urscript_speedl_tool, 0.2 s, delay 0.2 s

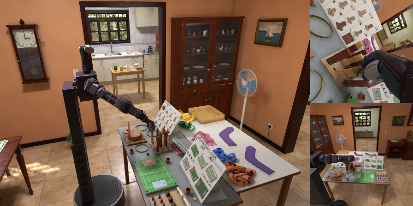R -48 927 1619, 13 97 -22, 86 0 51, 3, tips 14 34 104, 18 51 104, 4 49 102, -9 34 56, -18 33 50. Base. Camera 1127, -1 38 93, 100 2 0

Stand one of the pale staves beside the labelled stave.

speedl(in_tool([0.215, -0.066, -0.114, -0.25, 0.02, -1.34]), a=5)
rq_move(255)
set_thumb([0.000, 0.000, 0.000])
set_index([0.000, 0.000, 0.000])
set_middle([0.000, 0.000, 0.000])
set_ring([0.000, 0.000, 0.000])
set_little([0.000, 0.000, 0.000])
set_base([0.000, 0.000, 0.00])
